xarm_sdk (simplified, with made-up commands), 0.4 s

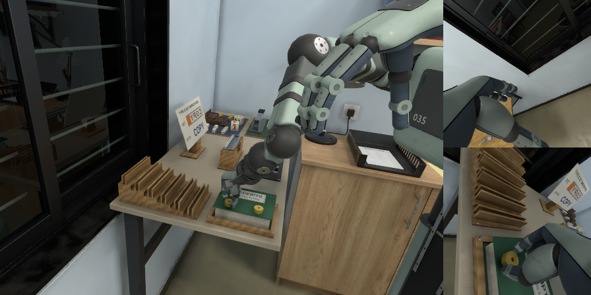R 511 -142 883, 1 0 -100, 33 -94 1, 9, tips 10 24 104, 13 53 105, 5 38 53, -9 36 47. L 493 243 1244, 0 0 -100, -100 0 0, 81, tips 13 10 103, 18 -89 104, 3 -89 105, -11 -90 102. Base. Camera 661 472 1315, -17 -90 -40, -98 15 8
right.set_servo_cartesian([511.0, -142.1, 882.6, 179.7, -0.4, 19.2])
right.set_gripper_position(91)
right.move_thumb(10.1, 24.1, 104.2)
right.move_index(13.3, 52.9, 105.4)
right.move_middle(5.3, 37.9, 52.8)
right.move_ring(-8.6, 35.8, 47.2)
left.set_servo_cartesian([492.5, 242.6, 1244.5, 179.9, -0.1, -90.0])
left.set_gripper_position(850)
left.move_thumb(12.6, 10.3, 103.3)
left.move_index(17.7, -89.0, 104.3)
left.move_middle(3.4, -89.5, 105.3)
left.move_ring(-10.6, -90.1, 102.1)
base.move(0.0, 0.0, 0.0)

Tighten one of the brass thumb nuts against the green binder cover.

right.set_servo_cartesian([511.3, -142.0, 881.9, 179.7, -0.5, 17.4])
right.set_gripper_position(0)
right.move_thumb(22.4, 59.1, 87.2)
right.move_index(20.0, 21.1, 88.3)
right.move_middle(5.3, 37.9, 52.7)
right.move_ring(-8.6, 35.8, 47.1)
left.set_servo_cartesian([492.4, 242.6, 1244.6, 180.0, 0.0, -90.0])
base.move(-0.1, 0.0, 0.0)
